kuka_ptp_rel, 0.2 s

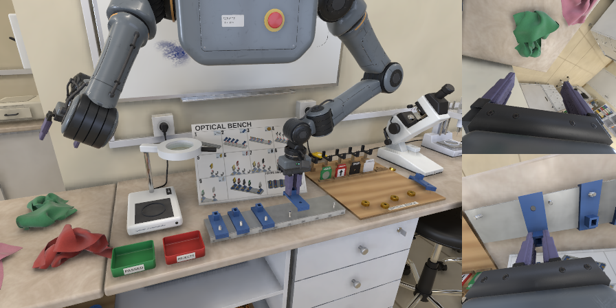R joints 19 51 -118 126 11 -72 88, 12 -172 87, 0 0 -100, -15 99 0, 18. L joints -41 17 33 129 14 -88 0, 191 591 257, 0 57 -82, -48 72 50, 94. Torso joints 577. Base. Camera -766 142 562, 91 -13 -39, -14 -99 -2

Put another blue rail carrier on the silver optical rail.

R: PTP_REL {A1 -3.29, A2 -2.79, A3 3.83, A4 -1.82, A5 -1.94, A6 -1.68, A7 0.37}
R: GRIP(0.3)
L: PTP_REL {A1 -0.14, A2 0.06, A3 -0.18, A4 0.05, A5 0.04, A6 0.02, A7 0.21}
